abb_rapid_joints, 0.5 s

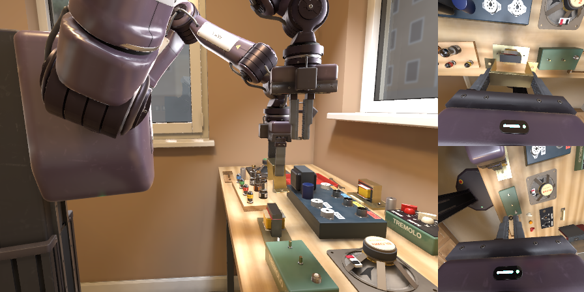R joints 154 37 -126 116 -77 46 94, 404 -178 291, 0 0 -100, 90 -44 0, 9. L joints 143 -3 -133 99 -37 46 -5, 446 -23 186, -2 1 -100, -32 -95 0, 81. Torso joints 685. Base. Camera 120 -562 338, 30 94 -15, 95 -31 -2
T_ROB_R: MoveAbsJ [153.8,36.8,-126.4,116.1,-76.7,46.0,94.4], vmax, fine, tool0;
T_ROB_R: g_MoveTo 9.4;
T_ROB_L: MoveAbsJ [142.6,-2.8,-133.0,99.2,-36.6,46.4,-5.3], vmax, fine, tool0;
T_ROB_L: g_MoveTo 81.2;
Set_torso [684.9];
Set_base [0.0,0.0,0.0];

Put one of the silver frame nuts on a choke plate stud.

T_ROB_R: MoveAbsJ [153.8,36.9,-126.2,116.4,-76.7,45.9,94.7], vmax, fine, tool0;
T_ROB_R: g_MoveTo 7.5;
T_ROB_L: MoveAbsJ [130.9,-4.5,-132.2,94.3,-42.6,43.5,-9.8], vmax, fine, tool0;
T_ROB_L: g_MoveTo 77.2;
Set_torso [685.8];
Set_base [0.0,-0.1,0.0];
